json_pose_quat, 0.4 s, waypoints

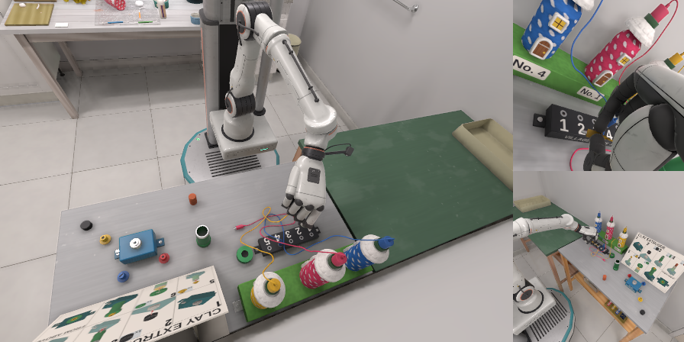R 663 -7 57, 17 -19 -97, 88 -42 23, 0, tips 25 52 155, 27 78 157, 9 64 89, -14 61 80, -31 59 73. Base. Camera 860 -307 698, -50 30 -81, 34 93 13
{"arm": {"position": [0.663, -0.007, 0.057], "rotation": [0.126, 0.841, 0.525, 0.020], "gripper": 0.000, "thumb": [0.025, 0.052, 0.155], "index": [0.027, 0.078, 0.157], "middle": [0.009, 0.064, 0.089], "ring": [-0.014, 0.061, 0.080], "little": [-0.031, 0.059, 0.073]}, "base": [0.000, 0.000, 0.000]}

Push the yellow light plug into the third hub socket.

{"arm": {"position": [0.680, -0.025, 0.066], "rotation": [0.214, 0.784, 0.578, -0.069], "thumb": [0.026, 0.060, 0.151], "index": [0.027, 0.071, 0.153], "ring": [-0.015, 0.061, 0.079], "little": [-0.030, 0.059, 0.073]}}
